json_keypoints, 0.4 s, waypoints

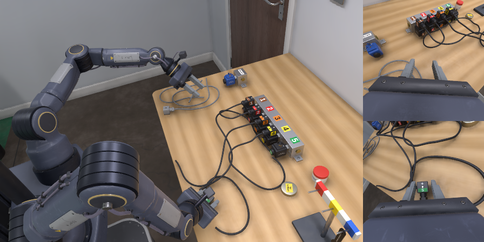R 500 -188 28, 60 47 -65, 36 -88 -31, 40. L 667 237 112, 52 -53 -67, -71 -71 0, 46. Camera 351 -639 835, 17 70 -69, 92 -37 -15
{"right": {"points": [428.4, -244.4, 105.3, 489.6, -161.6, 36.7, 511.2, -214.2, 18.5]}, "left": {"points": [603.7, 299.9, 191.8, 643.2, 213.2, 111.7, 690.1, 260.0, 111.5]}}

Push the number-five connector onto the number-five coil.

{"right": {"points": [428.5, -244.3, 104.7, 496.9, -179.0, 30.1, 504.1, -196.6, 24.0]}}
